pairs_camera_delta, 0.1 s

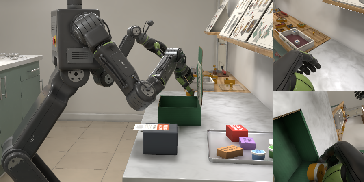R 239 5 1823, 54 82 18, -8 -16 98, 20, tips 15 22 124, 15 69 125, 6 45 63, -11 43 56, -22 41 51. L 164 -181 2189, 55 79 -26, -57 13 -81, 62, tips 15 -9 125, 21 -85 126, 4 -86 125, -12 -86 122, -27 -88 109. Base. Camera 415, 0 -99 -17

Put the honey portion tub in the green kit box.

R: position x=+3 y=+13 z=+6 grip=-15 thumb thumb_x=+1 thumb_y=+14 thumb_z=-3 index index_x=+2 index_y=-14 index_z=-3 middle middle_x=+0 middle_y=+0 middle_z=+0 ring ring_x=+0 ring_y=+0 ring_z=+0 little little_x=+1 little_y=+0 little_z=+0 | L: position x=+0 y=+0 z=+0 rotation rx=+0.1 ry=+0.0 rz=+0.0 thumb thumb_x=+0 thumb_y=+0 thumb_z=+0 index index_x=+0 index_y=+0 index_z=-1 middle middle_x=+0 middle_y=+1 middle_z=+0 ring ring_x=+0 ring_y=+0 ring_z=+0 little little_x=+0 little_y=+0 little_z=+0 | base forward=+0 left=+0 turn_left=+0.0
